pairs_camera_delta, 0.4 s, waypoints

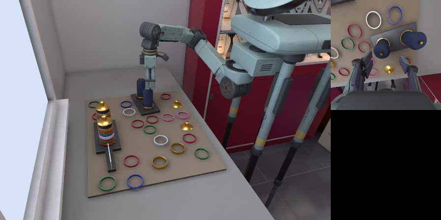R -75 -134 1133, -4 82 56, -10 -57 82, 69. Base. Camera 691, 4 -82 -56

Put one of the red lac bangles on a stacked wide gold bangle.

position x=+48 y=-24 z=+65 rotation rx=+0.0 ry=+0.1 rz=+0.0
